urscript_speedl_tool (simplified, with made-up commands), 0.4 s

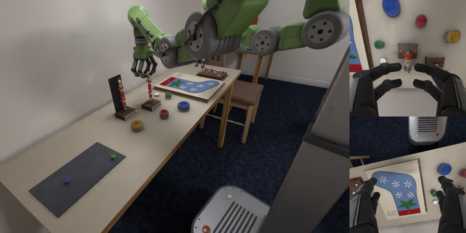R 167 289 948, 0 100 0, -67 0 -74, 126, tips 18 -74 147, 18 74 147, -18 74 147, -18 -74 147. L -149 327 851, 0 100 0, -53 0 -85, 23, tips 18 19 130, 18 -19 130, -18 -19 130, -18 19 130. Base. Camera 495, -1 55 83, 100 2 0

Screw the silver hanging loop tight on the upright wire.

right: speedl(in_tool([0.000, 0.000, 0.000, 0.00, 0.00, 0.00]), a=5)
right: rq_move(0)
right: set_thumb([0.000, 0.000, 0.000])
right: set_index([0.000, 0.000, 0.000])
right: set_middle([0.000, 0.000, 0.000])
right: set_ring([0.000, 0.000, 0.000])
left: speedl(in_tool([0.015, 0.033, -0.001, 0.00, 0.00, -2.12]), a=5)
left: rq_move(209)
left: set_thumb([0.000, 0.000, 0.000])
left: set_index([0.000, 0.000, 0.000])
left: set_middle([0.000, 0.000, 0.000])
left: set_ring([0.000, 0.000, 0.000])
set_base([0.000, 0.000, 0.000])
